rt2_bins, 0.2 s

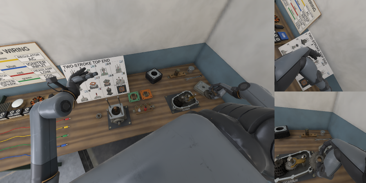R 200 -642 150, 25 38 -89, 71 -69 -9, 13, tips 18 26 109, 26 65 110, 6 45 64, -14 43 56. L 549 -1 356, 37 -92 -10, -83 -38 40, 96, tips 17 13 122, 29 -106 123, 6 -107 125, -18 -107 121. Base. Camera 112 -35 738, 48 -27 -83, -48 -88 0

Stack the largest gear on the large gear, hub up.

0 133 136 130 128 128 150 255 128 128 128 128 128 128 128 128 128 128 128 128 128 128 128 128 128 128 0 128 128 128 128 128 128 128 128 128 128 128 128 128 128 128
